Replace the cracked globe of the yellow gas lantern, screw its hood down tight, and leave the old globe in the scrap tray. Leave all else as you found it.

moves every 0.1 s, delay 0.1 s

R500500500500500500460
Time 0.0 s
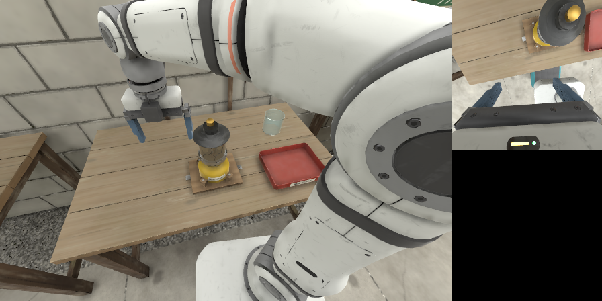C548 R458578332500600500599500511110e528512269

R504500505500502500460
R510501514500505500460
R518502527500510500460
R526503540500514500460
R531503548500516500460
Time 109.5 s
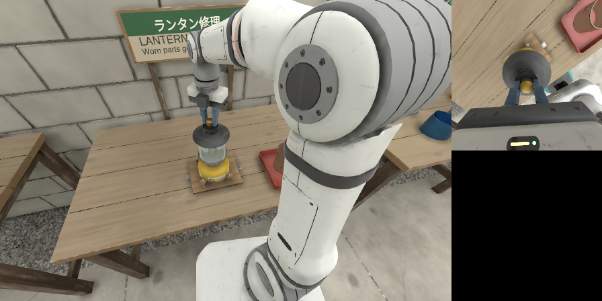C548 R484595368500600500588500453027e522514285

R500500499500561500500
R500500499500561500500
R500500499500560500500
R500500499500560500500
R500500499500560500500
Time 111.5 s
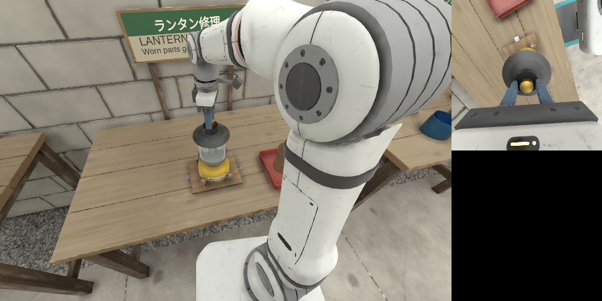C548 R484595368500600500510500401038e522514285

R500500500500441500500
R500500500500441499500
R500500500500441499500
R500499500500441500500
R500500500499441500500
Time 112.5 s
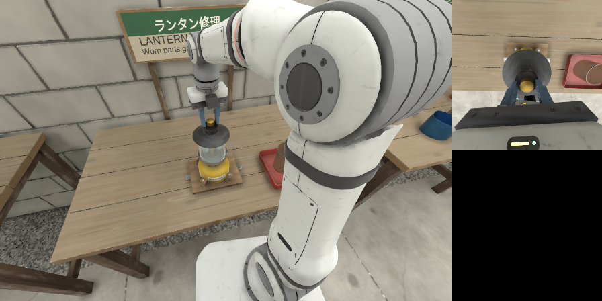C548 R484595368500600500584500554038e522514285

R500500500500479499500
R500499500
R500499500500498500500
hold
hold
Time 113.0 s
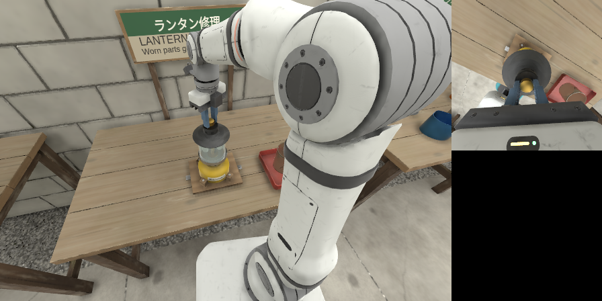C548 R484595368500600500566500575027e522514285

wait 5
R499498500
hold
hold
R499498500500522500500
R499498500500544500500
R499499500500556500500
R500499500500557500500
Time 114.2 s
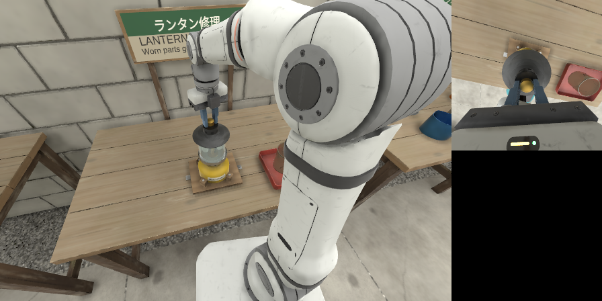C548 R484595368500600500589500546027e522514285

R500499500500558500500
R500499500500558500500
R500499500500557500500
R500499500500556500500
R500499500500549500500
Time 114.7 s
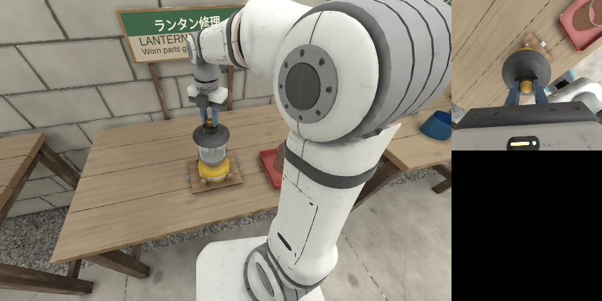C548 R484595368500600500582500443027e522514285

R500499500500542500500
R500499500500537500500
R501499500500536500500
R501499500500536500500
R501499500500534500500
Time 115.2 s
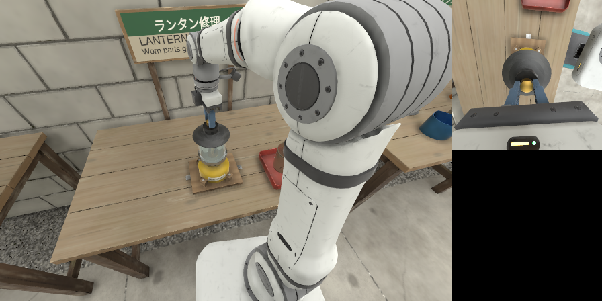C548 R484595368500600500529500404027e522514285

R500499500500523500500
hold
hold
hold
R500499500500515500500
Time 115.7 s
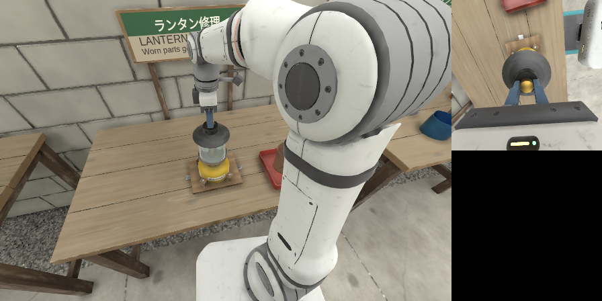C548 R484595368500600500509500400027e522514285

R500499500500527500500
R500499500500523500500
hold
hold
hold
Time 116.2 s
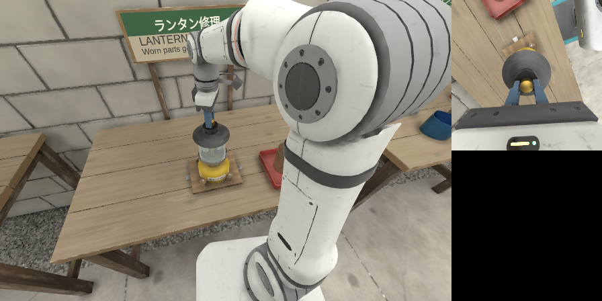C548 R484595368500600500484500401027e522514285

R500499500500501500515
hold
hold
hold
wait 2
R500496499500500499528
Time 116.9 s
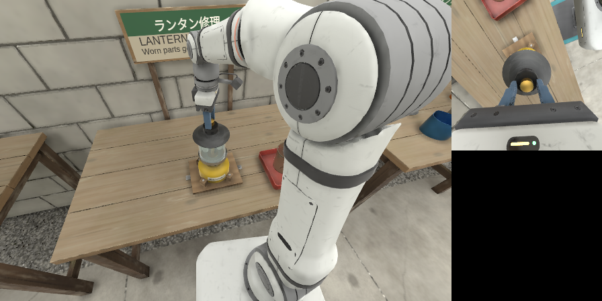C548 R484595368500600500483500401042e522514285

R500489499
R500478500
R500466500
R501460500
R500459499
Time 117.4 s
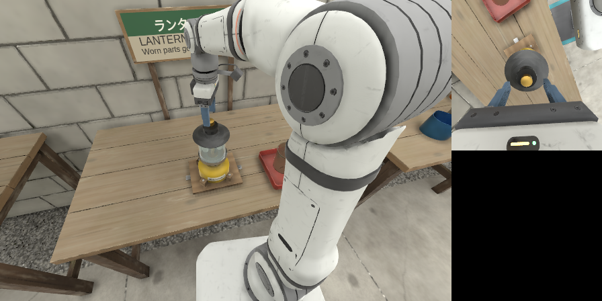C548 R484585368500600500483500401070e523514283

R500467500
R500478500
R500489500
hold
R500499500
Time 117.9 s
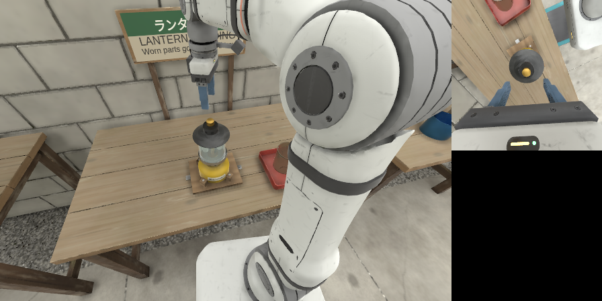C548 R484572368500600500483500401070e523514283

hold
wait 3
R500501500
hold
hold
hold
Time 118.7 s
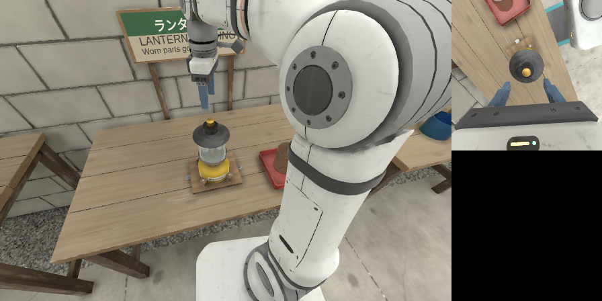C548 R484573368501600500483500401070e523514283

hold
hold
hold
hold
hold
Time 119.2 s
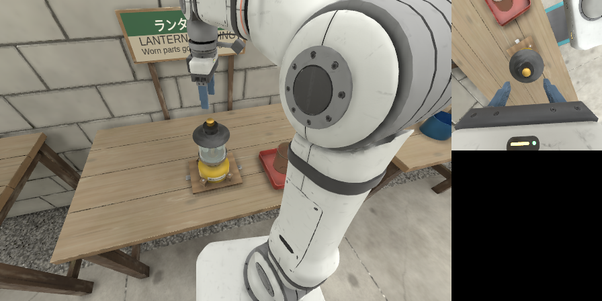C548 R484573368500600500483500401070e523514283

hold
hold
hold
hold
hold
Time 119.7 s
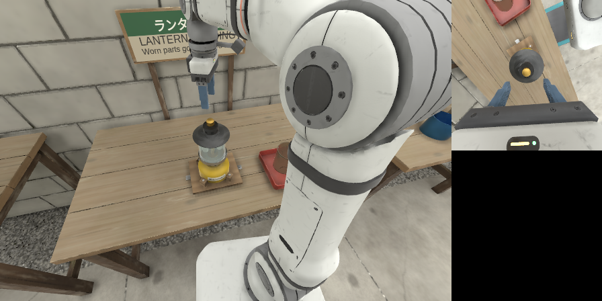C548 R484573368500600500483500401070e523514283

done
